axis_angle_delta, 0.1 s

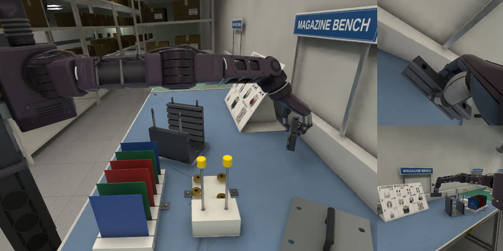R 561 -581 110, 0 0 -100, 41 -91 0, 19, tips 13 23 105, 18 54 106, 3 54 105, -11 52 102, -23 51 92. Base. Camera -65 -782 415, 62 66 -43, 71 -70 -6

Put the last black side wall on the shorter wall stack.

position: 0.0 0.0 2.5; gripper: 0.4; thumb: 0.0 0.7 -0.2; index: 0.0 -0.4 -0.1; middle: 0.0 -0.1 0.0; ring: 0.0 -0.3 -0.1; little: 0.0 0.0 0.0
base: 0.0 0.0 0.0
